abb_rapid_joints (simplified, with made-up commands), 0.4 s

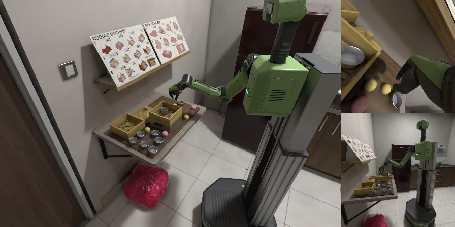R joints 13 31 105 -87 27, 518 -408 119, -4 -25 -97, 87 -48 9, 4, tips 15 33 124, 16 61 125, 7 43 74, -10 40 66. Torso joints 735. Base. Camera 393 813 828, 10 -82 -57, -99 -12 -1
MoveAbsJ [12.6,31.2,105.5,-86.6,26.7], v10, fine, tool0;
g_MoveTo 4.2;
Set_thumb [15.2,33.0,124.5];
Set_index [16.1,60.9,125.1];
Set_middle [6.7,43.4,73.8];
Set_ring [-10.2,40.0,66.1];
Set_torso [735.3];
Set_base [0.0,0.0,0.0];

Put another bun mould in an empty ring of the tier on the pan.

MoveAbsJ [16.6,34.2,91.2,-88.7,33.3], v200, fine, tool0;
g_MoveTo 4.0;
Set_thumb [15.3,32.9,124.1];
Set_index [16.0,60.6,125.0];
Set_middle [6.6,43.6,73.9];
Set_ring [-10.1,39.9,65.7];
